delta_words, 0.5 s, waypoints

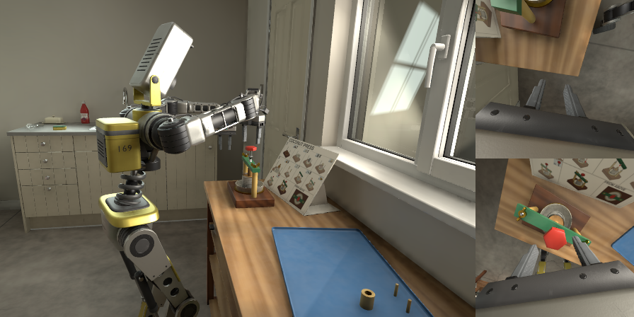R 70 262 1410, 0 100 1, 78 1 -63, 68. L -60 345 1617, 0 100 0, -99 0 -12, 36. Base. Camera 546, 1 24 97, 100 -3 0

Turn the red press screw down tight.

R down 38 tipnear 1 L right 0 B500500500
